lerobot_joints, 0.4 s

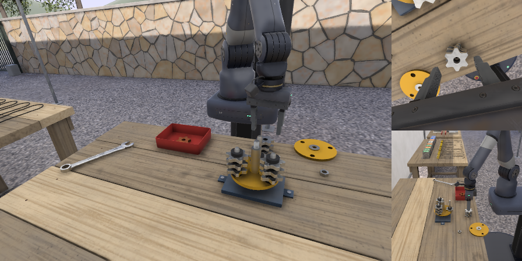R joints -30 27 115 0 38 37, 340 164 904, 0 0 -100, -12 -99 0, 62. Torso joints 519. Base. Camera 947 231 1210, -80 -39 -46, -41 91 -7
{"j1.pos": -30.3, "j2.pos": 27.4, "j3.pos": 114.7, "j4.pos": -0.1, "j5.pos": 37.8, "j6.pos": 37.2, "grip.pos": 56, "t1.pos": 519.3, "forward.pos": 0.0, "left.pos": 0.0, "turn_left.pos": 0.0}

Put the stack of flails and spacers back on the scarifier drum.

{"j1.pos": -30.2, "j2.pos": 29.4, "j3.pos": 115.0, "j4.pos": 0.1, "j5.pos": 35.5, "j6.pos": 37.0, "grip.pos": 56, "t1.pos": 519.2, "forward.pos": 0.0, "left.pos": 0.0, "turn_left.pos": 0.0}
